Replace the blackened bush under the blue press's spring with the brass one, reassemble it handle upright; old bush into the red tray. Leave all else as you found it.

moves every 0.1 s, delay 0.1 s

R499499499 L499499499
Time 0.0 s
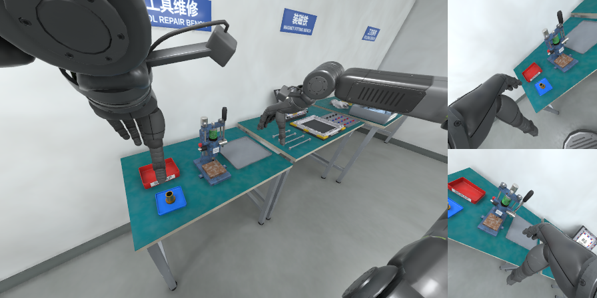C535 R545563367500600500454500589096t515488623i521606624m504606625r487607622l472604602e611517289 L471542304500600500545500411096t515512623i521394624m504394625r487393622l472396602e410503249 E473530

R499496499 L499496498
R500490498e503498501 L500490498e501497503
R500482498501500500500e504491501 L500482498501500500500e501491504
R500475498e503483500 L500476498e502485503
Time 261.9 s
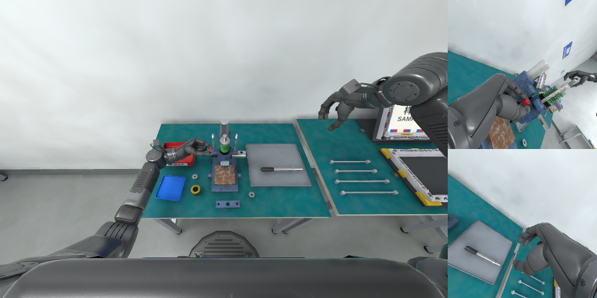C552 R586583344500600500499500600040t515519625i524574626m506575625r490540566l479539560e631568263 L484627346594501467467503406005t515468625i516439626m506457575r490460566l478461560e422625262 E500552

Lt501484494i502515494r500500497l501500497
Lt502482494i503516494m500500497r500500497
L499499501494500500500m500500497r500500497l501499497
L499498502488500500500m500500497r500500497
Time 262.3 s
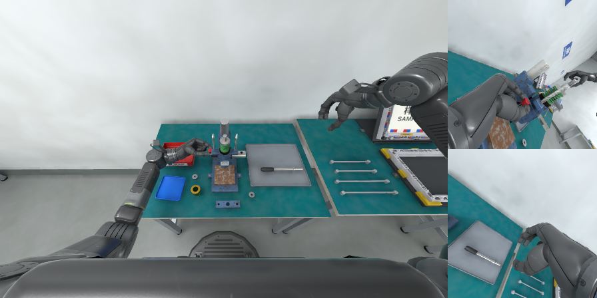C552 R586583344500600500499500600040t515519625i524574626m506575625r490540566l479539560e631568263 L484627346594500467467500406004t515467624i516440625m507456571r490460563l479460557e422624262 E500552

L499495503489500500500m500500497r500500497l500500498
L499491502494500500500m500500497r500500497l500500498
L499488501
L499487501m500500497r500499497l500499498
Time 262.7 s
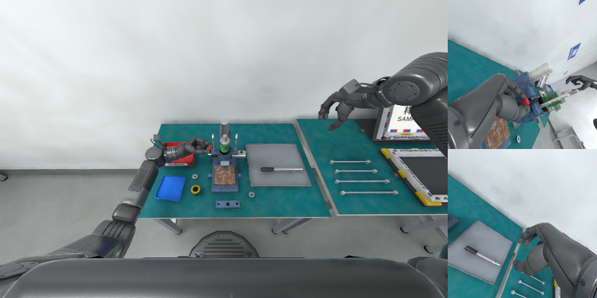C552 R586583344500600500499500600040t515519625i524574626m506575625r490540566l479539560e631568263 L484624347594496467467490406004t516467624i516440625m507456567r490460560l479460554e420624263 E500552

L499487501
L499487501m500500497l500499498
L499490501m500499498r499499498
hold
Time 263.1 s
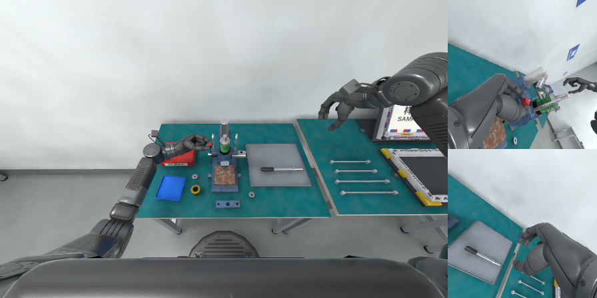C552 R586583344500600500499500600040t515519625i524574626m506575625r490540566l479539560e631568263 L484619347594497467467490406004t515467624i517440625m507456564r490459557l478459552e419623263 E500552

hold
Lm500499499r500498499
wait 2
R483516501496504516500t500498500i500502500m500502500 L487499504
R468534502492508533500 L476499509501501501500
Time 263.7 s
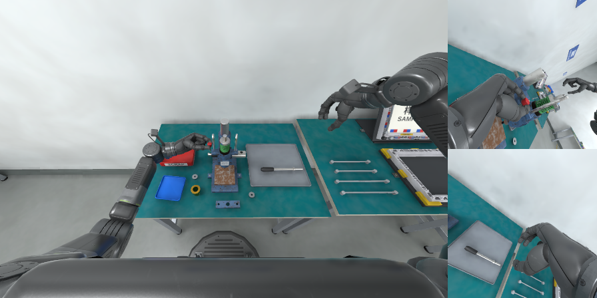C552 R583585344492600499500501600041t515519625i524575626m506575625r490540566l479539560e631569263 L483619348594496467467490406005t515467624i516440625m507454563r490457556l478459551e418623264 E500552

R460545503490509542500 L474506516506502508500
R459545503491509543500 L482515521511504517500
R459546503490510543500 L490526526517507528500
R459546502490510543500 L497534530522509536500
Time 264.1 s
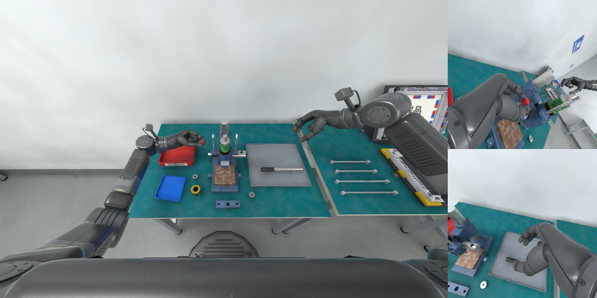C552 R565604345436577490507519598044t514518625i524576626m506577626r490540566l479539560e629580257 L475626356590522463463496407005t515467624i516440625m507454563r490457556l478459551e415616274 E500552

R458547501491510542500 L501540531526510540500
R457548500491510542500 L502542531527511542500
R457547500491510541500 L503542530526510542500
R457545500491509538500 L503542530526510541500
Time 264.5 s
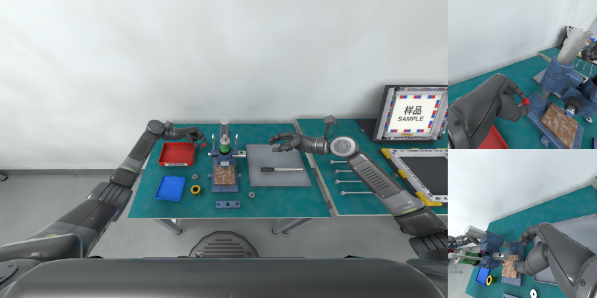C552 R546622345403525494504537593044t514518625i524576626m506577626r490540566l479539560e617603250 L474646369554579470449503414005t515467624i516440625m507454563r490457556l478459551e418607288 E500552

R460537499494506526500 L503543528526510540500
R465526499497503513500 L504543525524509537500
R478514499 L504539517518506527500
R491504499 L503532509511503515500
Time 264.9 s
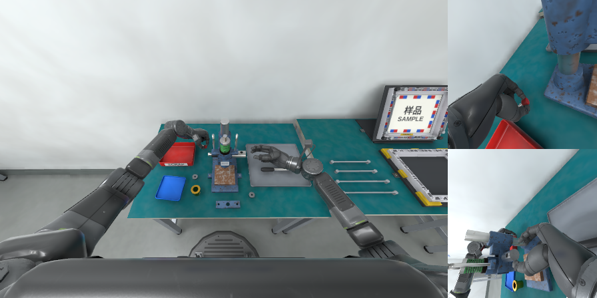C552 R532633346400499499499543590044t514518625i524576626m506577626r490540566l479539560e602617248 L473664381505600495437500422005t515467624i517440625m507454563r490457556l478459551e426604294 E500552

R499499499 L501524502505501506500
L501516499t503483494
L500507499
hold
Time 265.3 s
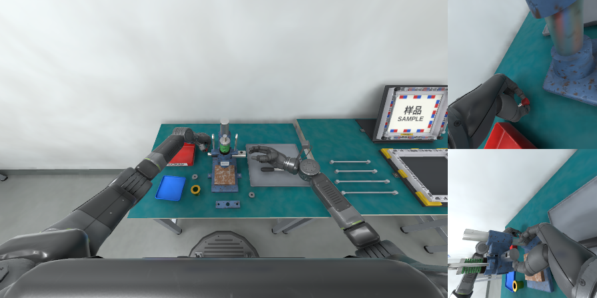C552 R532633346400500499499543590044t514518625i524576626m506577626r490540566l479539560e602617248 L473672382500600500436500423005t516467624i517440625m507454563r490457556l478459551e430605294 E500552

hold
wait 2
R500498499
R500498498
hold
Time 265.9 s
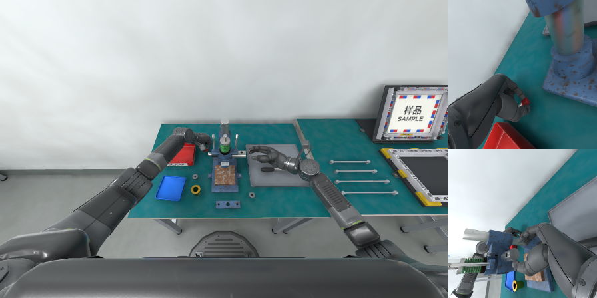C552 R532633345400500499499543590044t514518625i524576626m506577626r490540566l479539560e602617248 L474672382500600500436500423005t516467624i517440625m507454563r490457556l478459551e430605294 E500552

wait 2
Lt501491498i501508498
Lt500499500i500501500
Lt500501500i500499500
L499500499t500501500i500498500
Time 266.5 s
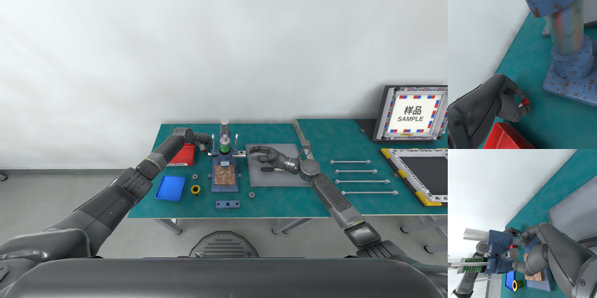C552 R532633345400500499499543590044t514518625i524576626m506577626r490540566l479539560e602617248 L474671382500600500436500423006t516468625i516439625m507454563r490457556l478459551e430605294 E500552

Lt500502500i500498500
Lt501503500i500497500
Lt500510500i499490500m500501504r500502504l500501502
Lt500511500i499488500m500501506l501502505
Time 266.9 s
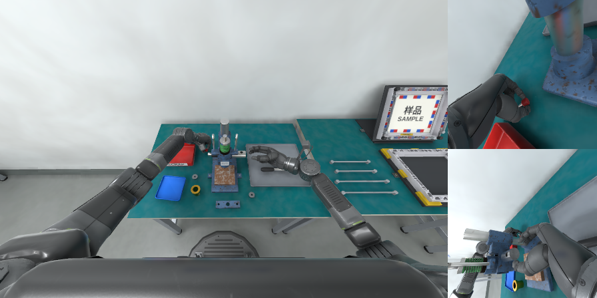C552 R532633345400500499499543590044t514518625i524576626m506577626r490540566l479539560e602617248 L473672382500600500436500423009t516470624i517437625m507454563r490457556l478459551e430605294 E500552

Lt499510500i499488500m500500506r500502507
Lt499507499i499492500m500500506l500501502
Lt499504499i499495500m500501505r500500503l500500502
Lt499498500i499497500m500501505r500500504l500500504
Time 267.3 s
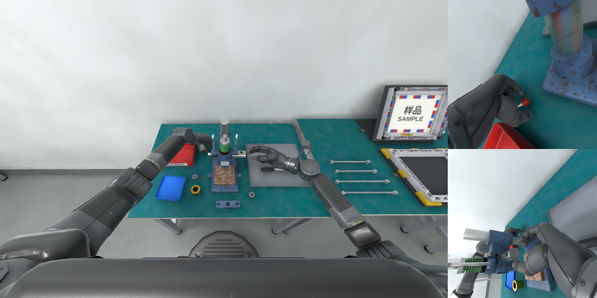C552 R532633345400500499499543590044t514518625i524576626m506577626r490540566l479539560e602617248 L473672382500600500436500423025t515481624i515426625m507455571r490460563l478461556e430605294 E500552

Lt501485499i501510499m500501501r500500502l501500502
Lt502468492i503527493m500500498r500500499l501500499
Lt505456481i506541482m500500497r500500497
R496499499 L500492500t499511502i499492502m499500502r500500501l500500501
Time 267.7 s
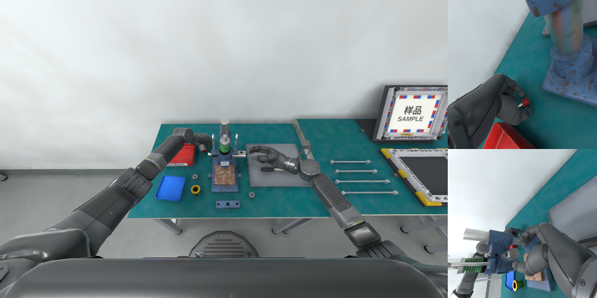C552 R532633345400500499499543590044t514518625i524576626m506577626r490540566l479539560e602617248 L473672382500600500436500423003t516465622i516438623m507456572r490459564l479461558e430605294 E500552

R490499499501500500500 L500478500t499516503i498489503m499500502e489495502
R488498499 L499474500t499518503i497487503m500500502
R492498498 L499485499t500508501i499494501m500500501l500500501
R497499499 L500496498t501500500i500501500
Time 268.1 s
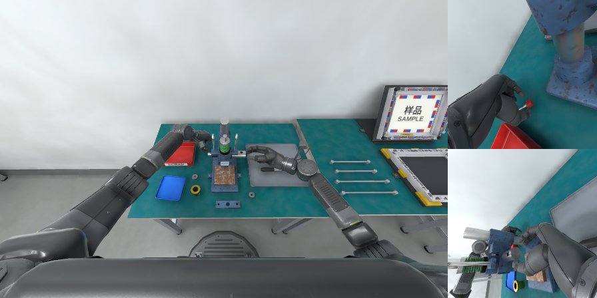C552 R529633345400500499499542591044t514518625i524576626m506577626r490540566l479539560e601618248 L473665382500600500436500423024t515480625i515427626m506456574r490459566l479461559e426604294 E500552

Lt500497500
hold
hold
R495499499 L499489499t500499500
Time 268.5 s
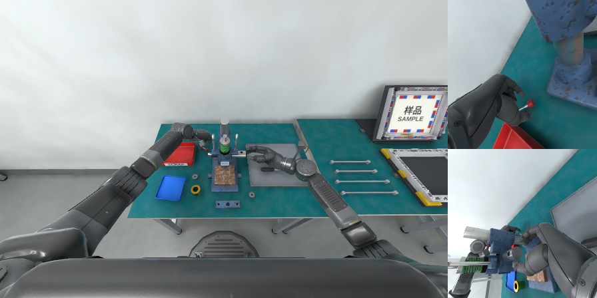C552 R529633345400500499499542591044t514518625i524576626m506577626r490540566l479539560e601618248 L474665382500600500436500423021t515478625i515428626m506457574r490459566l478461559e426604294 E500552

R490499498 L499477498
R485499498501500500500 L499477499501500500500
R484499498 L499488499
R488499499
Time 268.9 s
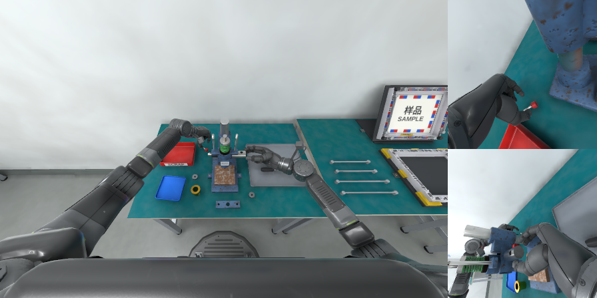C552 R524633345400500499499541591044t514518625i524576626m506577626r490540566l479539560e599619249 L474658382500600500436500423020t515478625i515428626m506457574r490459566l478461559e424603294 E500552

R495499499
hold
hold
hold
hold
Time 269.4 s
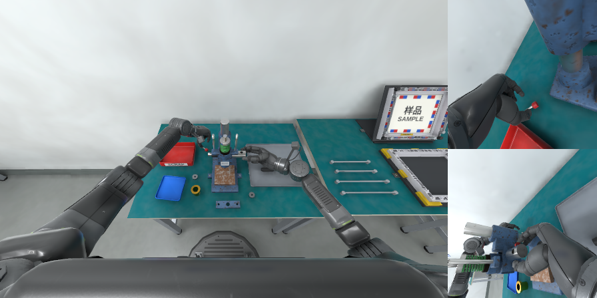C552 R522633345400500499499541591044t514518625i524576626m506577626r490540566l479539560e598619249 L473658382500600500436500423020t515478625i515429626m506457574r490459566l478461559e424603294 E500552

L500498498
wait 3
Rt501505500i500495500m500496500
Rt501506500i500494500m500495500
Ri500493500m500495500
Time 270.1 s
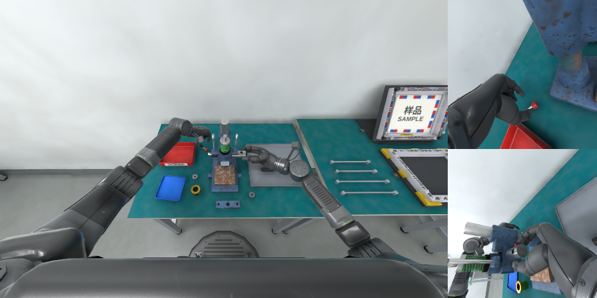C552 R522633345400500499499541591039t515520625i524573626m506574626r490540566l479539560e598619249 L474658381500600500436500423020t515478625i515429626m506457574r490459566l478461559e423603294 E500552

Rt500505500i500493500m500495500
Rt500504500i500493500m500495500
Rt500504500i500498500m500495500 L500499499
Rt500500499m500494500
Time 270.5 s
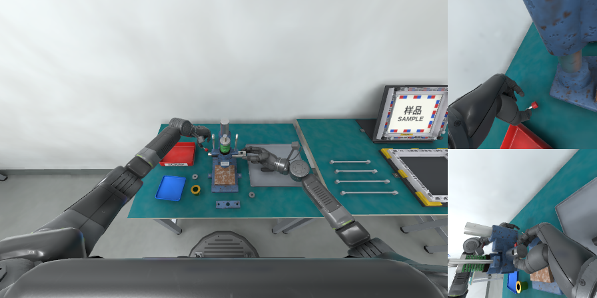C552 R522633345400500499499541591028t515524625i524566626m506568626r490540566l479539560e598619249 L474658381500600500436500423020t515478625i515428626m506457574r490459566l478461559e423603294 E500552

Rt500503499i500495499m500498499
Rt501518496i499488497m500493497r500501498l500501498
Rt502528491i498484495m500489495r500500497l500500497
R500499499m499489495l501500497
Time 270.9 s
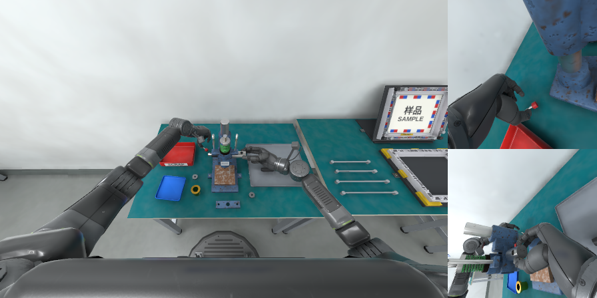C552 R522633345400500499499541591024t515526624i525564626m506566625r490540565l479539558e598619249 L474658381500600500436500423020t515478625i515429626m506457574r490459566l478461559e423603294 E500552

R503498499497501500500t503528491i497484495m499487495r500500497l501500497
R506498499495501500500r500500497
R510498499t504530489i497483494m500486494r500500497l500500498
R512498500t504533487i496481493m500484493r500500497l500500498
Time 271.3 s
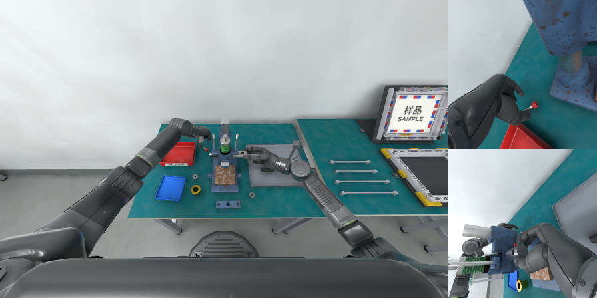C552 R524633345400500499500545589023t514527624i525564626m506566625r491540561l479539556e600618249 L474658381500600500436500423020t515478625i515429626m506457574r490459566l478461559e424603294 E500552

R513498500t505535486m500483493l500500498
R511498499t505535485i496480492r499500497l500501498
R507498499t506536485m499482492r499501498l500501498
hold
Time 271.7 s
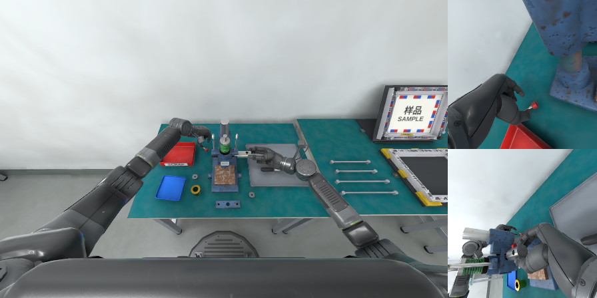C552 R529632345400500500500545589023t514527624i524564626m506566625r490540558l479540553e602617248 L474658381500600500436500423020t515478625i515429626m506457574r490459566l478461559e423603294 E500552

Rm500482492r500501499l500501499
Rr500501499l500501499
Rt503524492i498486495m501488495
Rt501506499i500497499m499497499l500499500
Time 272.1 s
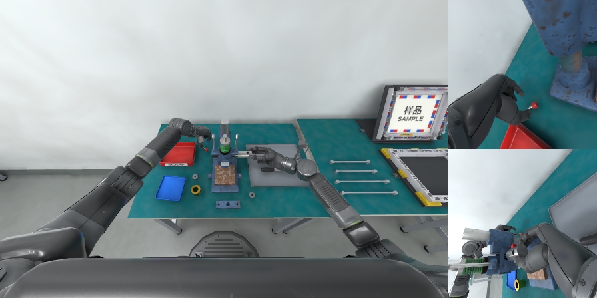C552 R529632345400500499500545589023t514527624i524564626m506566625r490541557l478541551e602617248 L474658381500600500436500423020t515478625i515428626m506457574r490459566l478461559e423603294 E500552

Rt500499500i500501500m499500500r500499501
Rt500499500i499501500m499501500
Rt500499500i499502500m500501500
Rt501498500i500502500m500502500
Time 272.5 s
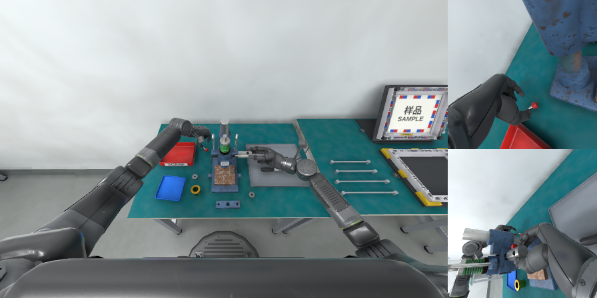C552 R529632345400500500500545589028t514525625i524566626m505569626r490540558l478540552e602617248 L474658381500600500436500423020t515478625i515428626m506457574r490459566l478461559e423603294 E500552

Rt501494500i500508500m500506500r500500502l501500502
Rt501491499i500510499m501511499l501498503
Rt501494500m501508500r500501505l501499505
Ri500503500m501502500r500500504l500500503
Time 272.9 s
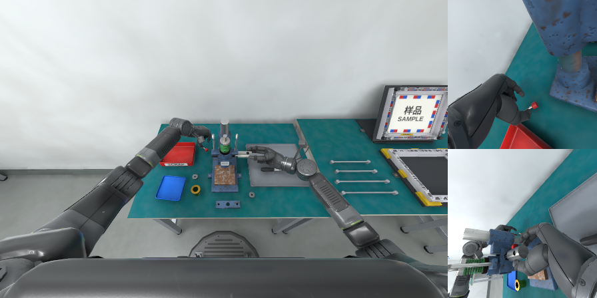C552 R529632345400500500500545589045t515517624i524576625m505578625r490540560l479539555e602617249 L474658381500600500436500423020t515478625i515428626m506457574r490459566l478461559e423603294 E500552

Rr500499503l500500502
Rm501498500r500500502l500500502
Rr500500502
Rr500500502l501500502
Rr500500502
R502499499l500500501
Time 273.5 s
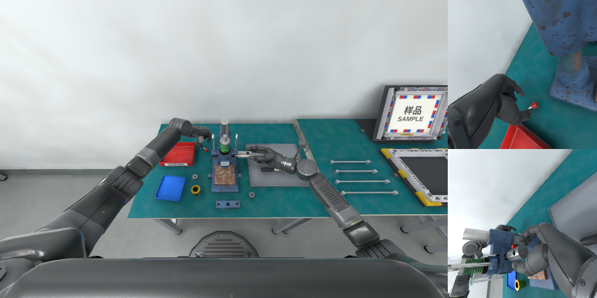C552 R529632345400500500500545589045t515517625i524576626m506576626r490540565l479539559e602617249 L474658381500600500436500423020t515478625i515428626m506457574r490459566l478461559e423603294 E500552

R511500499501500500500
R520500499502500500500
R524500499503500500500
R521499499
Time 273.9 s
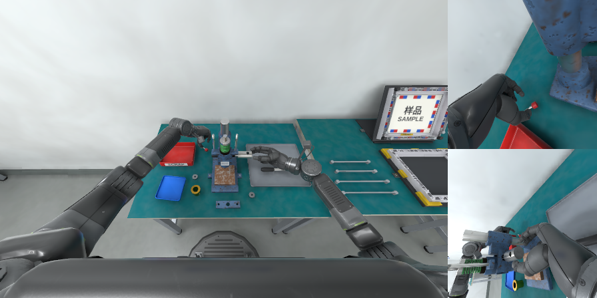C552 R536633345400500500500543590045t515517625i524576626m506576626r490540566l478539559e603616247 L474658381500600500436500423020t515478625i515429626m506457574r490459566l478461559e423603294 E500552

R512499499
hold
hold
hold
hold
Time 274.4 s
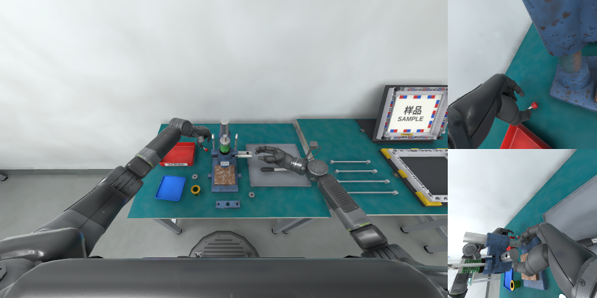C552 R539633345400500499500543590045t515517625i524576626m506576626r490540566l478539559e604616246 L474658381500600500436500423020t515478625i515428626m506457574r490459566l478461559e423603294 E500552

R499499499
R498499499
hold
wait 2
R507482493503497496500t500498500i500503500m500503500
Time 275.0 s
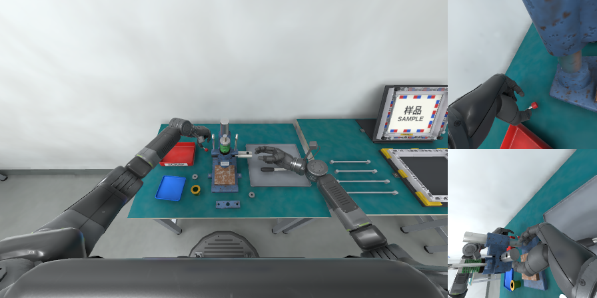C552 R539633345400500499500543590045t515517625i524576626m506576626r490540566l478539559e603616246 L474658381500600500436500423020t515478625i515429626m506457574r490459566l478461559e423603294 E500552

R514464488507493490500
R512451487514486479500t500498500
R502447489520480469500
R490449491524476463500
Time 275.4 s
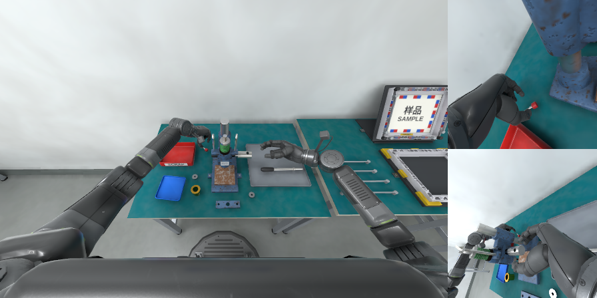C552 R542617340405528484492527596049t515515625i524579626m507579626r490540566l478539559e616604250 L473658381500600500436500423020t515478625i515429626m506457574r490459566l478461559e423603294 E500552

R480452492525475462500
R471454492525475462500
R465456492525475462500
R462458492525476462500
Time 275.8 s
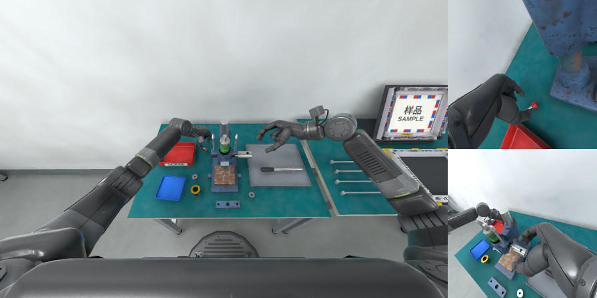C552 R536602337437574476469505595050t515515625i524579626m507579626r490540566l478539559e619593264 L473658381500600500436500423020t515478625i515429626m506457574r490459566l478461559e423603294 E500552

R460459492524476463500
R460466494521479468500
R459474497518483474500
R459486501512489483500
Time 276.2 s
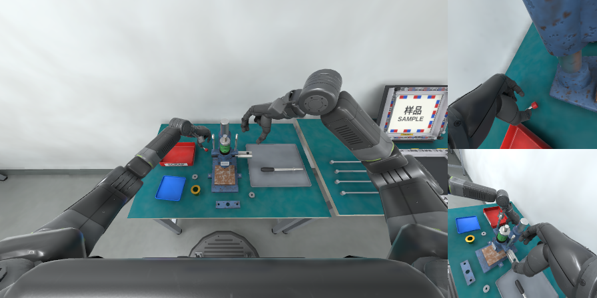C552 R520588335491599495439499579050t515515625i524579626m507579626r490540566l478539559e603580296 L474658381500600500436500423020t515478625i515429626m506457574r490459566l478461559e423603294 E500552

R458495506506494490500
R458502509502498496500
R461505510
R475503506
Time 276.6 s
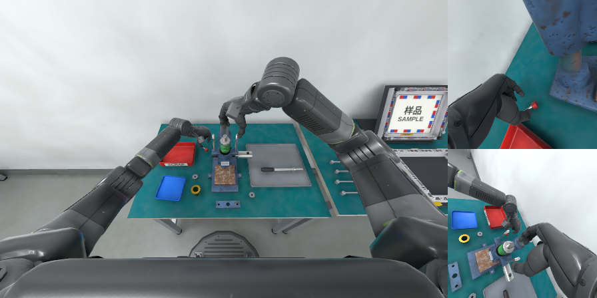C552 R503588339501600500435501576050t515515625i524579626m507579626r490540566l478539559e587577307 L474658381500600500436500423020t515478625i515429626m506457574r490459566l478461559e424603294 E500552

hold
R500499499
hold
hold
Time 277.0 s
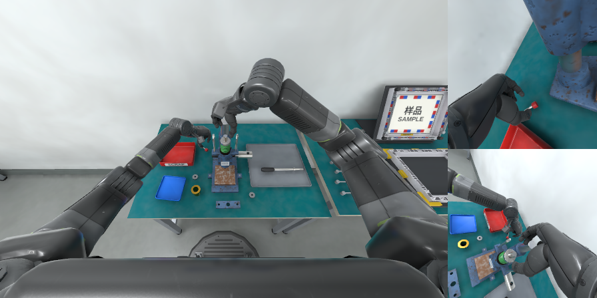C552 R501588340500600500435500576050t515515625i524579626m507579626r490540566l478539559e584577307 L474658381500600500436500423020t515478625i515428626m506457574r490459566l478461559e423603294 E500552

hold
R501499499
hold
R501499499
hold
